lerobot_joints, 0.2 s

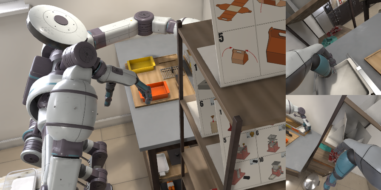R joints 130 83 -37 137 -73 110 -124, 383 -342 1305, 0 0 -100, 100 0 0, 119, tips 21 -14 152, 30 130 154, 6 130 155. L joints 116 33 -90 66 122 -65 -61, 866 99 915, -3 -4 -100, -7 100 -4, 0, tips 20 -50 153, 32 -67 154, 6 -66 155. Torso joints 399. Base. Camera 447 -1139 2038, -1 74 -67, 99 -8 -10
{"right_j1.pos": 130.3, "right_j2.pos": 82.6, "right_j3.pos": -37.4, "right_j4.pos": 136.9, "right_j5.pos": -72.8, "right_j6.pos": 110.0, "right_j7.pos": -124.2, "right_grip.pos": 100, "right_thumb_x.pos": 21.3, "right_thumb_y.pos": -13.6, "right_thumb_z.pos": 151.9, "right_index_x.pos": 29.9, "right_index_y.pos": 129.6, "right_index_z.pos": 153.6, "right_middle_x.pos": 5.7, "right_middle_y.pos": 130.3, "right_middle_z.pos": 154.5, "left_j1.pos": 115.5, "left_j2.pos": 32.8, "left_j3.pos": -90.4, "left_j4.pos": 66.4, "left_j5.pos": 122.4, "left_j6.pos": -64.9, "left_j7.pos": -60.5, "left_grip.pos": 0, "left_thumb_x.pos": 19.6, "left_thumb_y.pos": -49.8, "left_thumb_z.pos": 152.8, "left_index_x.pos": 32.0, "left_index_y.pos": -67.0, "left_index_z.pos": 154.1, "left_middle_x.pos": 6.3, "left_middle_y.pos": -66.3, "left_middle_z.pos": 154.8, "t1.pos": 398.6, "forward.pos": 0.0, "left.pos": 0.0, "turn_left.pos": 0.0}

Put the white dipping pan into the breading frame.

{"right_j1.pos": 130.5, "right_j2.pos": 82.4, "right_j3.pos": -37.3, "right_j4.pos": 136.8, "right_j5.pos": -72.7, "right_j6.pos": 110.3, "right_j7.pos": -124.2, "right_grip.pos": 100, "right_thumb_x.pos": 21.2, "right_thumb_y.pos": -13.5, "right_thumb_z.pos": 151.9, "right_index_x.pos": 30.0, "right_index_y.pos": 129.5, "right_index_z.pos": 153.6, "right_middle_x.pos": 5.7, "right_middle_y.pos": 130.2, "right_middle_z.pos": 154.5, "left_j1.pos": 116.1, "left_j2.pos": 35.0, "left_j3.pos": -91.1, "left_j4.pos": 66.7, "left_j5.pos": 123.7, "left_j6.pos": -66.0, "left_j7.pos": -62.4, "left_grip.pos": 0, "left_thumb_x.pos": 23.8, "left_thumb_y.pos": -86.7, "left_thumb_z.pos": 134.9, "left_index_x.pos": 29.5, "left_index_y.pos": -49.9, "left_index_z.pos": 146.5, "left_middle_x.pos": 6.9, "left_middle_y.pos": -49.4, "left_middle_z.pos": 145.8, "t1.pos": 397.4, "forward.pos": 0.1, "left.pos": -0.1, "turn_left.pos": 0.0}
